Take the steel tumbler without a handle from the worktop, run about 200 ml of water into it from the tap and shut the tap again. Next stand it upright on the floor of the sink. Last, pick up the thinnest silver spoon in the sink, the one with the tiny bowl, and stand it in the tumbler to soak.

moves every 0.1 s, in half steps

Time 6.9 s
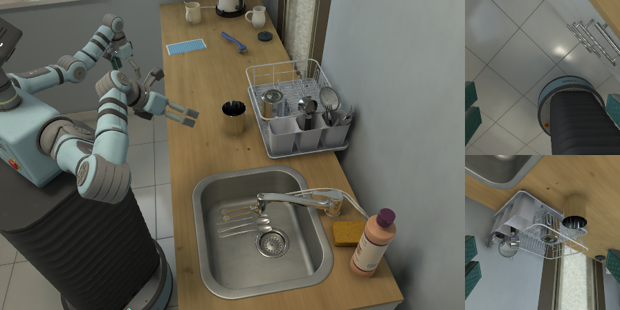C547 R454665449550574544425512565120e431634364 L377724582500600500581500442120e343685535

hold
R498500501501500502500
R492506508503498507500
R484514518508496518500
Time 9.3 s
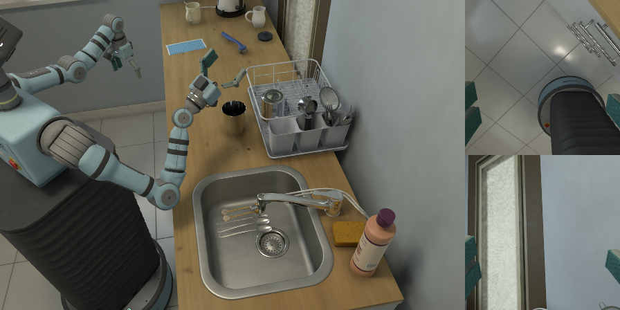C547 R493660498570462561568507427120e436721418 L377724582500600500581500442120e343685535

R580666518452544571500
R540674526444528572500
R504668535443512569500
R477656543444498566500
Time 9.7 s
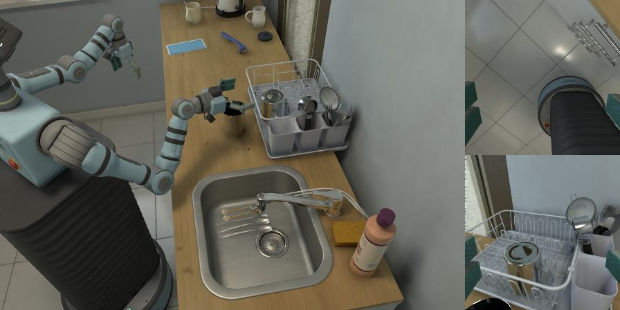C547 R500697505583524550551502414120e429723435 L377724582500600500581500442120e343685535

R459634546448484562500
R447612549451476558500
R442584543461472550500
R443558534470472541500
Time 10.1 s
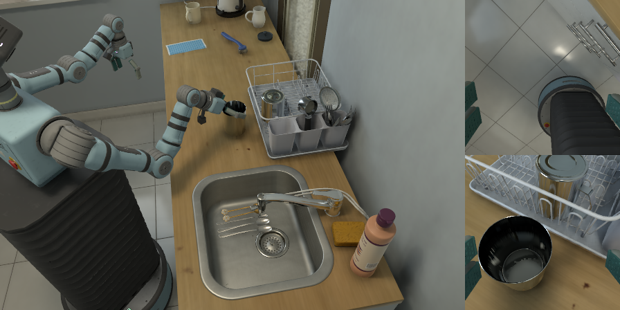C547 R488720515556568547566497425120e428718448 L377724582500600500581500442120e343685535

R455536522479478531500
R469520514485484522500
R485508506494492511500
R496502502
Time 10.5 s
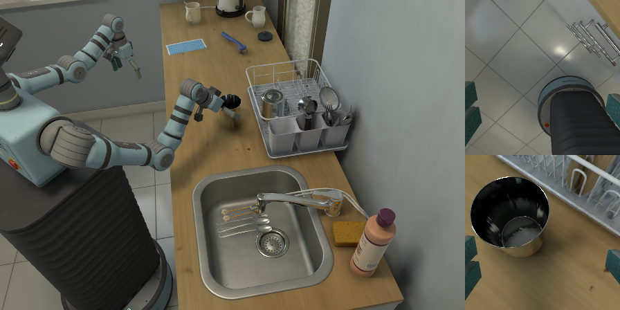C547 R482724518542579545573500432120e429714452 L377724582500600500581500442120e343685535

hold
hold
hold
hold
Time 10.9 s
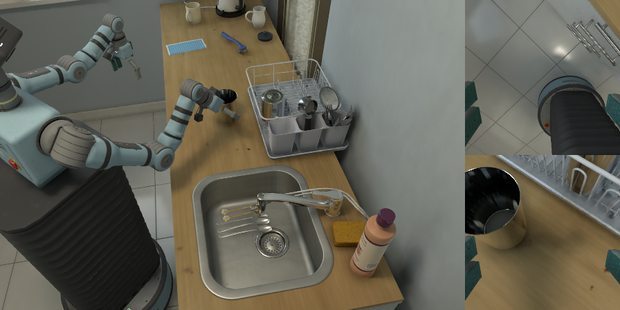C547 R483724518542579545573500432120e429714452 L377724582500600500581500442120e343685535

hold
R495498509500498500500
R490498522498496501500
R485496540498492501500
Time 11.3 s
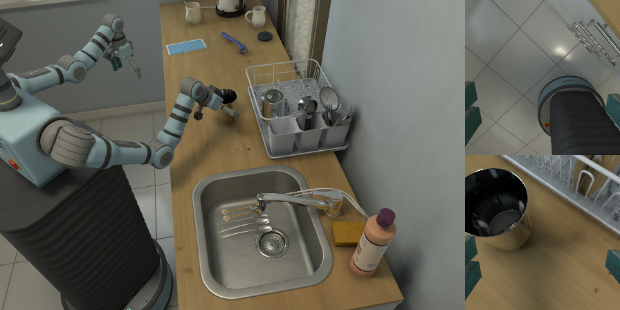C547 R481724521541579545575500433120e428713454 L377724582500600500581500442120e343685535

R478494555500488500500
R475496563502488499500
R478502564502488499500
R493518558
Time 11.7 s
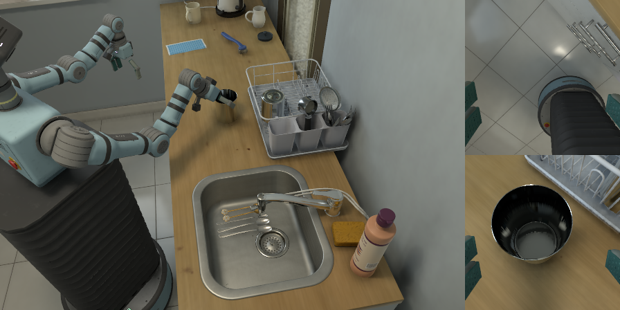C547 R477724534537579549580500440120e425709463 L376724582500600500581500442120e343685535

R506532548500494500500
R515542539
R521546532
R519540524
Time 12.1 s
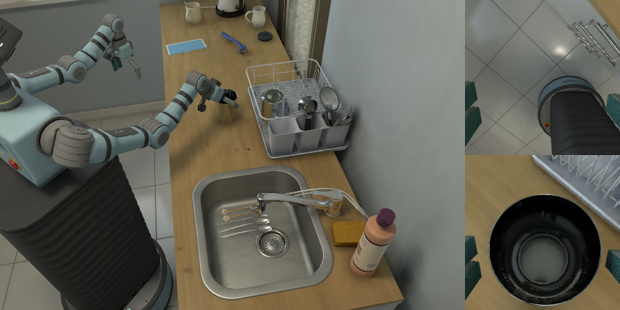C547 R480734543535580548581500441120e425703467 L377724582500600500581500442120e343685535

R515534520
R510520513
R505510507
hold
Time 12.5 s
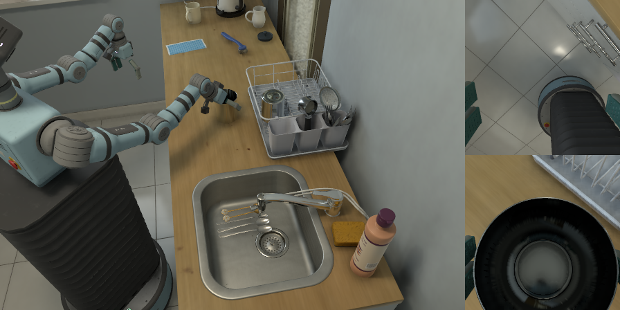C547 R482738545536580549581500442120e427700469 L377724582500600500581500442120e343685535

hold
hold
R500500500502500499462
hold
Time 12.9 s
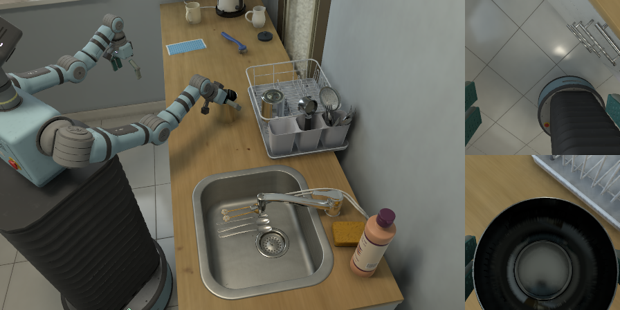C547 R482738545536579550581500442114e426700468 L377724582500600500581500442120e343685535

hold
hold
R500500500
hold
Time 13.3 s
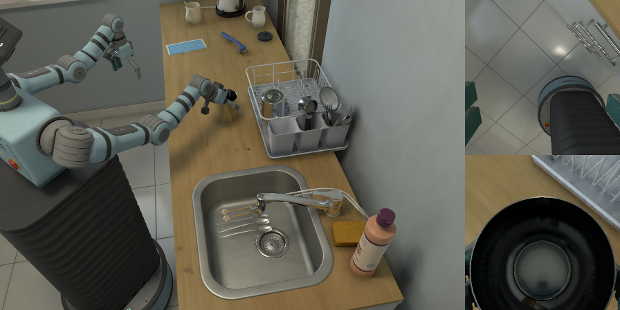C547 R482738545536579550581500442090e426700468 L377724582500600500581500442120e343685535

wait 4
R500498500
R500492500
R500480500
R500466500
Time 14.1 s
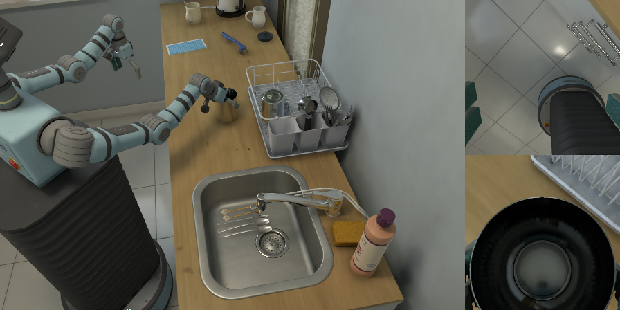C547 R482735545536579550581500442090e427700468 L377724582500600500581500442120e343685535

R500456500
R502462499502502499500
R503472501
R501486502
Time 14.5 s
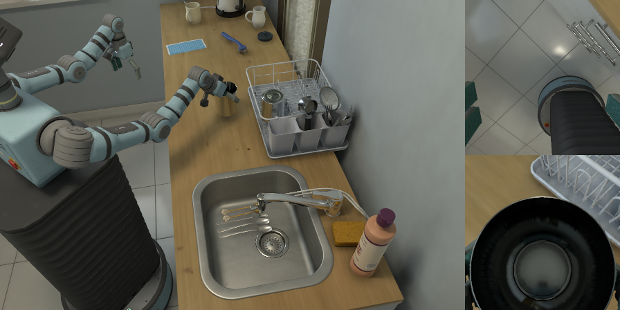C547 R483728546537578550581500441090e427698469 L377724582500600500581500442120e343685535

hold
hold
hold
R500498491500502500500
R504498483500504500500
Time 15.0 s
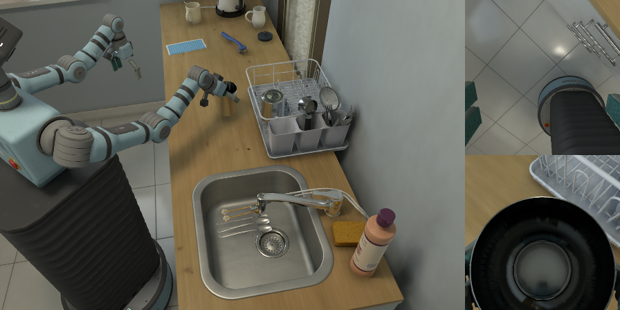C547 R483728544537578550580500440090e427698469 L377724582500600500581500442120e343685535

R509498470500510500500
R513496455500514500500
R518496437498520501500
R522498425498524501500
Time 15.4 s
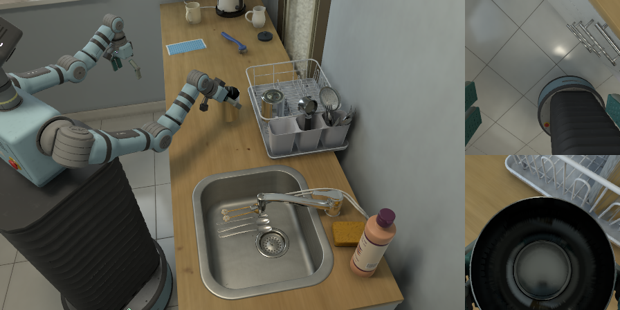C547 R485728536542578546574500433090e428705464 L377724582500600500581500442120e343685535

R525498413498528501500
R525496408498530501500
R526496404498532501500
R525498402498532501500
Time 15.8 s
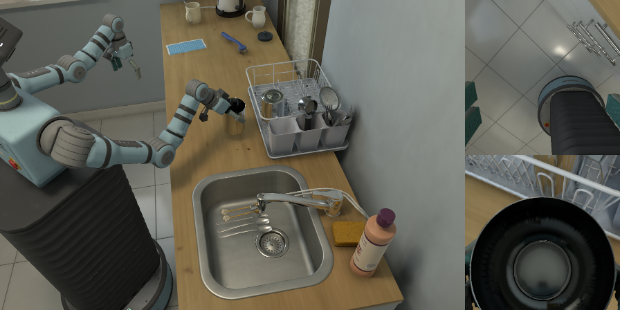C547 R491727513551578535556501417090e430712454 L377724582500600500581500442120e343685535

R524498400498532501500
R525498402497532499500
R525498402497532499500
R523498403498532501500
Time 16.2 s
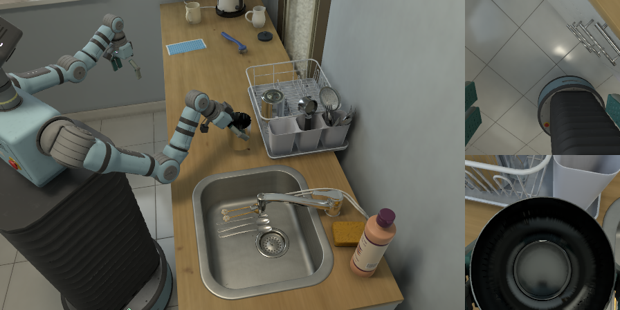C547 R497726492558578523535501406090e434717441 L377724582500600500581500442120e343685535

R520500402498532501500
R520504402498532501500
R520508402498532501500
R520512400498532501500
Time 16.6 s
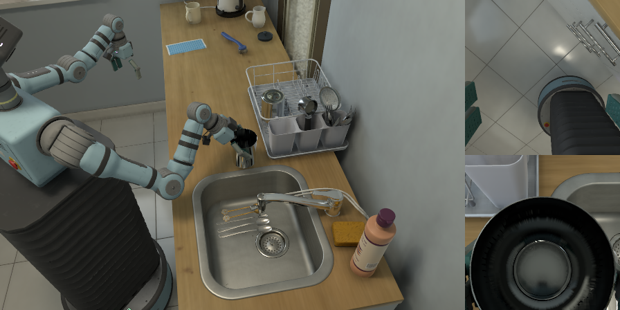C547 R501728471561578509513501401090e440717425 L377724582500600500581500442120e343685535

R519520404498532501500
R516530408498532501500
R515540409497530499500
R514546413497528499500
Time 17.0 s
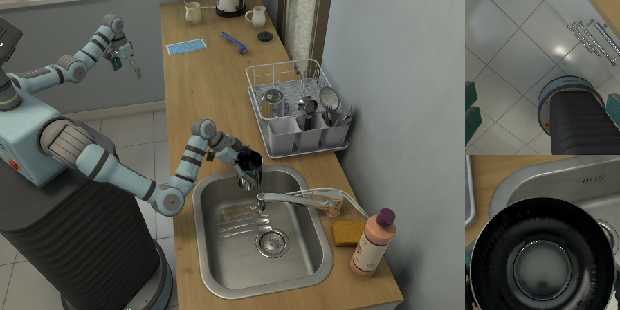C547 R505735451562578494490500400090e442715408 L377724582500600500581500442120e343685535

R511554416498528501500
R509560420498526501500
R508564422498524501500
R507568421500524500500
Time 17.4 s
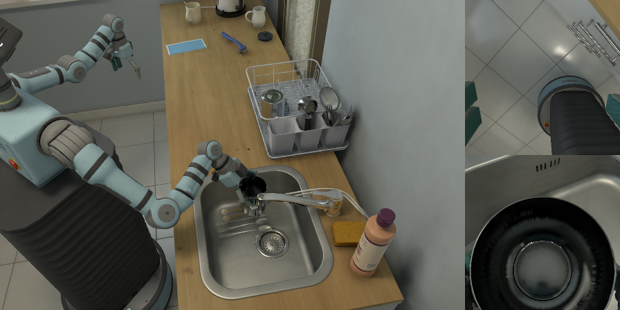C547 R507749433559578482471500404090e440712395 L377724582500600500581500442120e343685535

R506568423500524500500
R505568426501522502500
R504562430501520502500
R503556437500518500500
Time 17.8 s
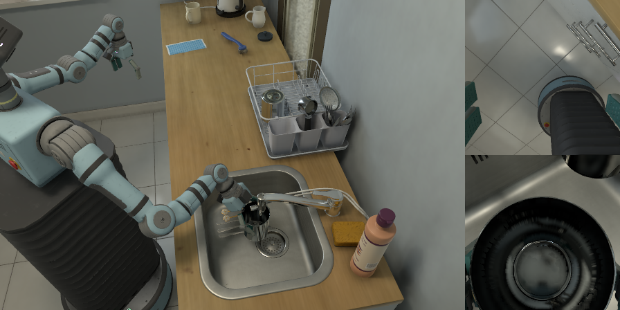C547 R509764418555579473456500410090e438712388 L377724582500600500581500442120e343685535

R501544452498516501500
R501534462498512501500
R500522474500508500500
R498514486
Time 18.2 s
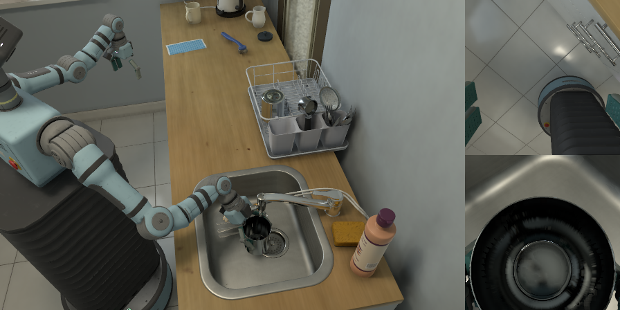C547 R509771410552579468448500414090e436713388 L377724582500600500581500442120e343685535

R499506494
hold
hold
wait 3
R498502501
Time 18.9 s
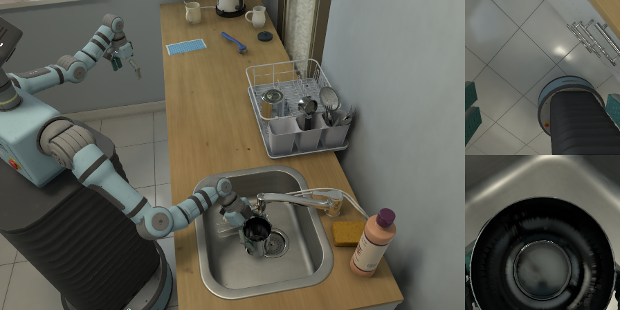C547 R509772409552579468449500414090e436713388 L377724582500600500581500442120e343685535

R498506501
R500508500
R500510500
R498510501
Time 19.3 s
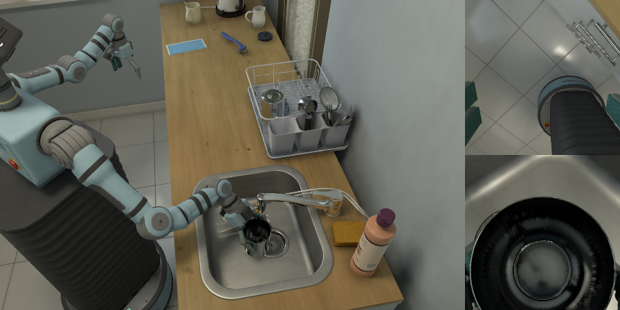C547 R509774409552579468448500414090e436714389 L377724582500600500581500442120e343685535

R498508501
R500506500499502498500
R500498500500500500500
hold
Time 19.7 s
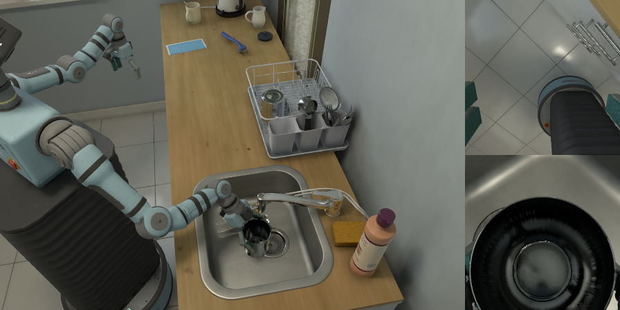C547 R509774409553579468448500414090e435715389 L376724582500600500581500442120e343685535

hold
hold
hold
hold
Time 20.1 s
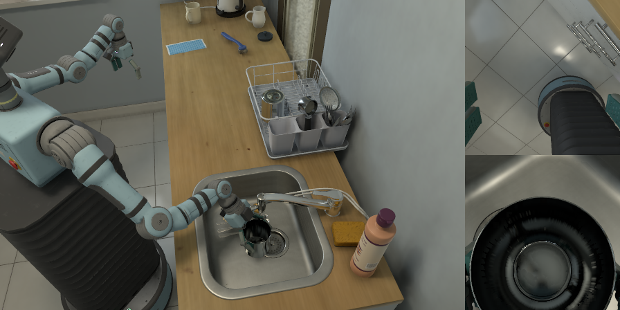C547 R509774409553579468449500414090e435714389 L377724582500600500581500442120e343685535

R500500500500502500519
R500500500
hold
hold
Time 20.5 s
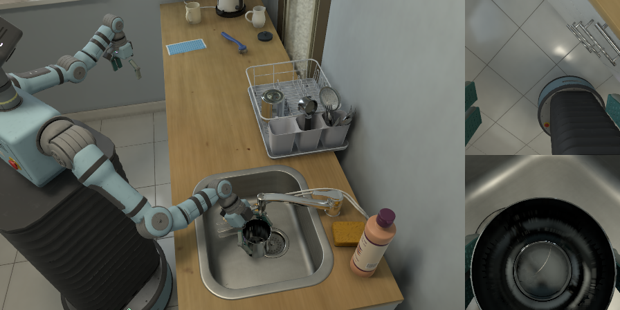C547 R509774410552579468448500415110e435715389 L377724582500600500581500442120e343685535

hold
hold
R496496502
R491492504
R484482509
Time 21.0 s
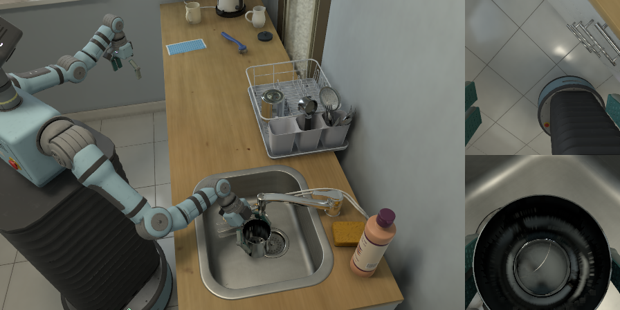C547 R508773410552579468448500415109e435714388 L377724582500600500581500442120e343685535

R478472514
R475462522500498500500
R474452531
R482444538503494501500
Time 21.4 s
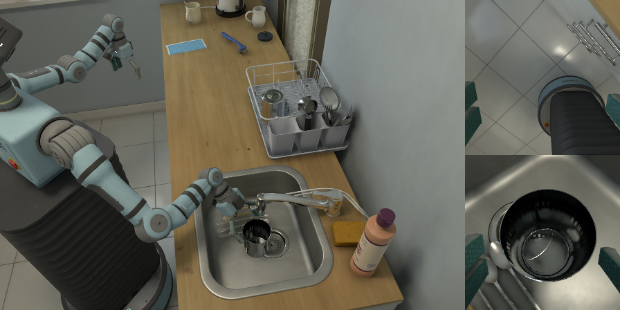C547 R503764416553579470450501414109e436712386 L377724582500600500581500442120e343685535

R497438549504490500500
R511434556504488500500
R520430561504486500500
R528428564506482499500
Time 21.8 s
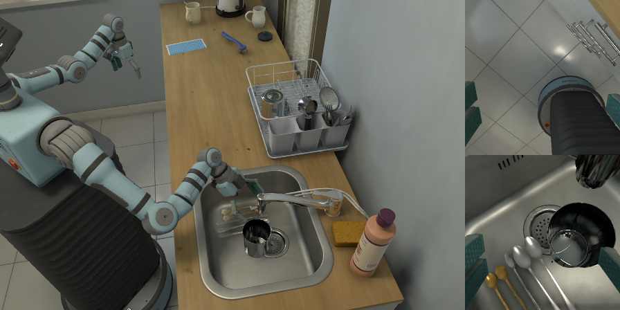C547 R505749428556580478459504409109e440709389 L377724582500600500581500442120e343685535

R532426563507480497500
R534424557507480497500
R539426550505480498500
R546428536505482498500
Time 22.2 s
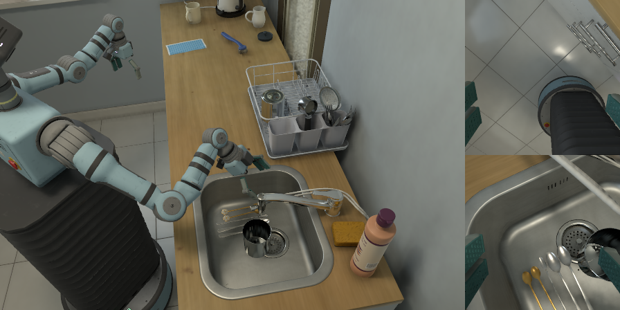C547 R513733440559580490473508404109e446706397 L377724582500600500581500442120e343685535

R553428522505480498500
R559432505505480496500
R566438491505480496500
R571446473503478497500
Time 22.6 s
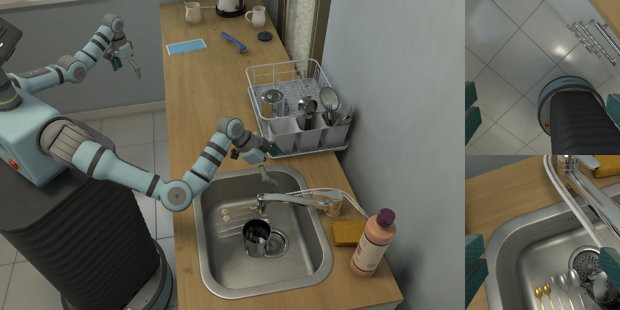C547 R527719440560580502488512401109e453697399 L377724582500600500581500442120e343685535

R570458456503478497500
R568472446505480496500
R566482436504482494500
R559490435504484494500
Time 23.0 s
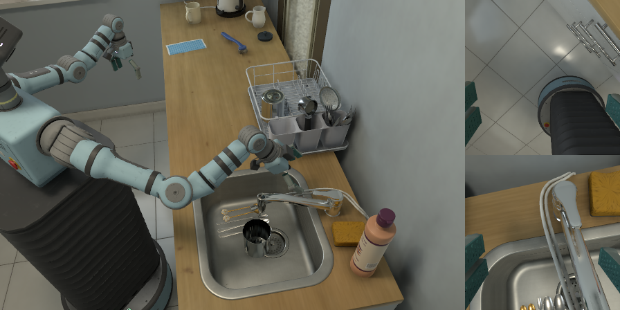C547 R541713428560579513503514401109e455687394 L377724582500600500581500442120e343685535

R550494439504488494500
R537498451502490495500
R524500465500494496500
R512500482500498496500
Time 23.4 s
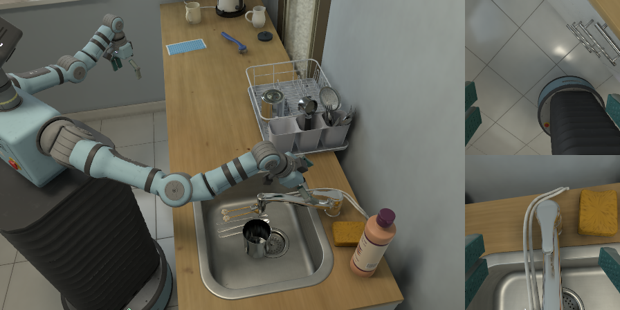C547 R548713419561577520511517402109e456682394 L377724582500600500581500442120e343685535

R505500491
hold
hold
hold
R503506501500500500460
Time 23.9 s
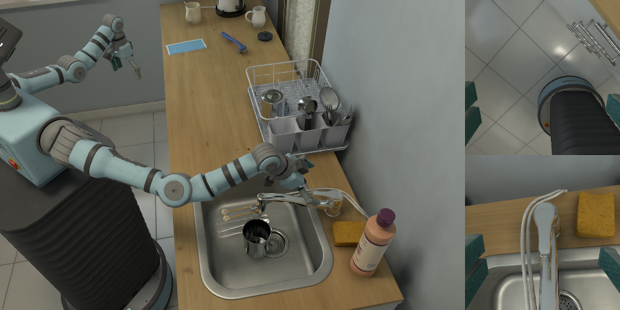C547 R549713418562576520511516402109e456682393 L377724582500600500581500442120e343685535

R507514501500500500460
R513526505500500500460
R518536507500500500460
R521542508500500500463
